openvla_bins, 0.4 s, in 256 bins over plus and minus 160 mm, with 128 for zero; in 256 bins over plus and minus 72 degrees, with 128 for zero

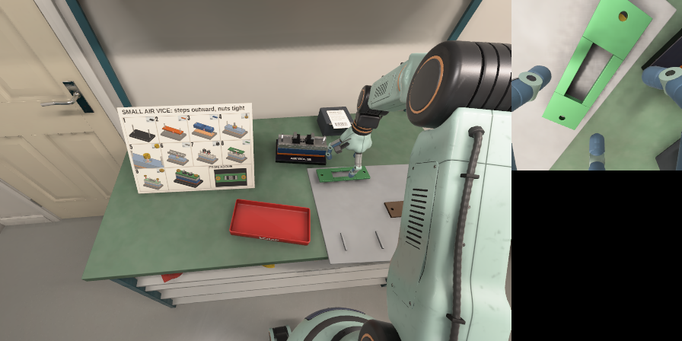R 321 -32 807, 0 62 78, -9 -78 62, 96, tips 0 -57 147, 48 28 146, -48 28 147. Base. Head -5 52. Camera 700, 0 -62 -79

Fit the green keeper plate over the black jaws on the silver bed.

128 130 131 128 128 128 174 128 128 128 128 128 128 128 128 128 128 128 128 128 128
